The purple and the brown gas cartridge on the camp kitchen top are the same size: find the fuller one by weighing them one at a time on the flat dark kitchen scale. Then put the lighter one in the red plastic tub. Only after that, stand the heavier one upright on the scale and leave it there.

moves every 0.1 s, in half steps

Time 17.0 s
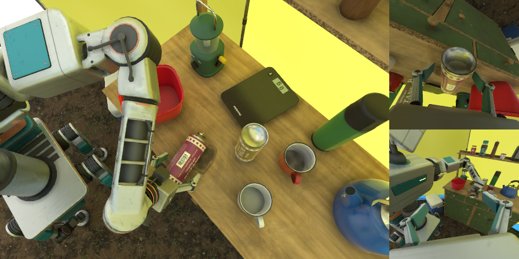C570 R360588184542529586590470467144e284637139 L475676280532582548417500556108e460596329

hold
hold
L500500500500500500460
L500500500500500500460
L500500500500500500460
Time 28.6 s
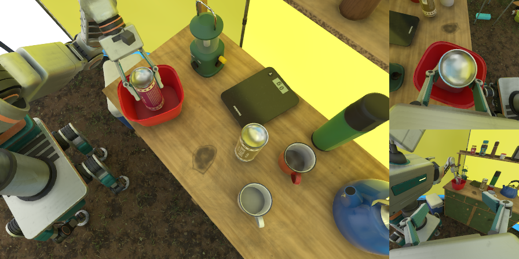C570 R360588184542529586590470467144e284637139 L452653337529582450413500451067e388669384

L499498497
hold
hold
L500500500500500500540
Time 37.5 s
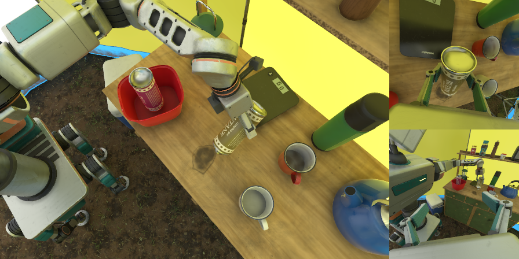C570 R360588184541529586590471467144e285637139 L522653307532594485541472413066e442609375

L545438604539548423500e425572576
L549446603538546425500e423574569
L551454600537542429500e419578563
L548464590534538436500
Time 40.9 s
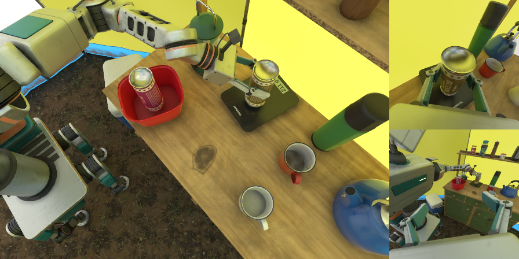C570 R360588184542529586590470467144e284637139 L538649336584553488486500401066e416632393

L500500500500500500540
L500500500500500500540
L500500500500500500540
L500500500500500500540
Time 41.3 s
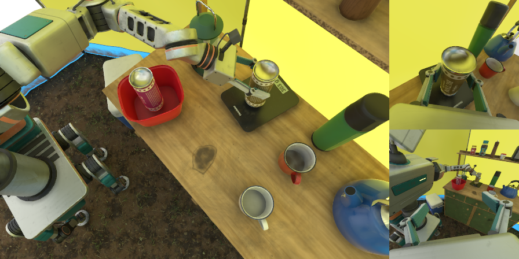C570 R360588184542529586590470467144e284637139 L538649336584553488486500401076e417632393

L500500500500500500540
L500500500500500500520
hold
hold
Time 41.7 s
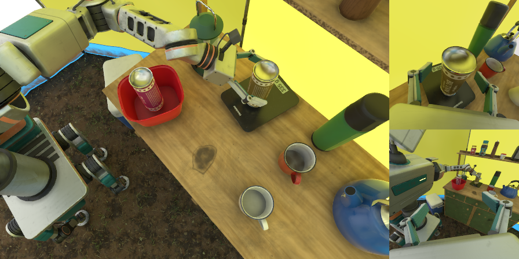C570 R360588184542529586590470467144e284637139 L538649336584553488486500401120e417632393

L491490501
L476474501
L449458499500502500500
L420446496e463508518
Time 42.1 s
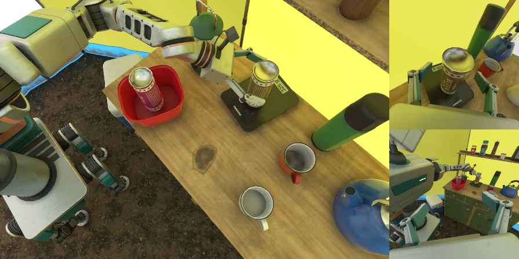C570 R360588184541529586590470467144e284637139 L535646336584553488486500401120e415632394

L396440491
L379440486
L375444485
L377450486e451500519
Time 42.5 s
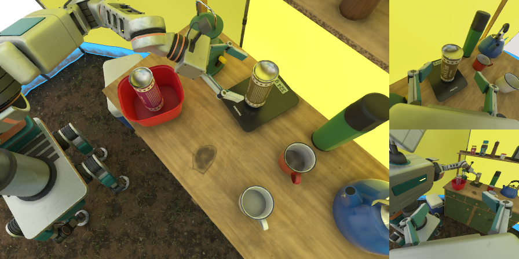C570 R360588184541529586590471467144e285637139 L518637335584553487485500401120e407633398

L389456488e457504515
L400464491
L416468495
L430474498
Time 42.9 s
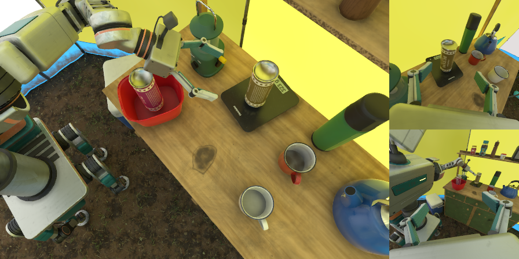C570 R360588184541529586590470467144e284637139 L502630333584553488486500401120e400634401

L451480498
L470490499
L487496499
hold
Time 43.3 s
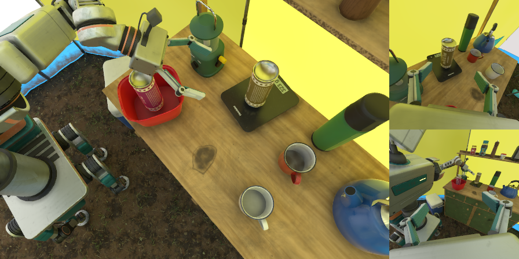C570 R360588184541529586590470467144e284637139 L495628333584553488485500401120e397633402

hold
hold
hold
hold
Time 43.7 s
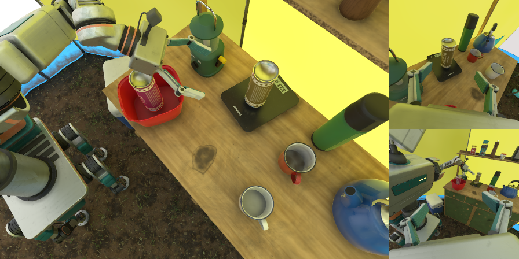C570 R360588184541529586590470467144e284637139 L495628333584553488485500401120e397633402

hold
hold
hold
hold
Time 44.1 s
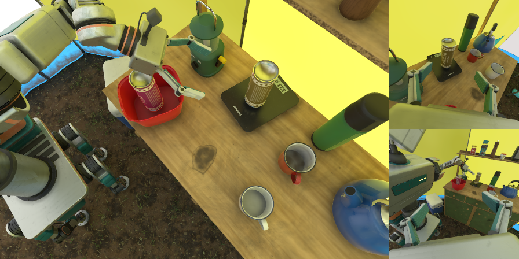C570 R360588184542529586590470467144e284637139 L495628333584553488485500401120e397633402

done
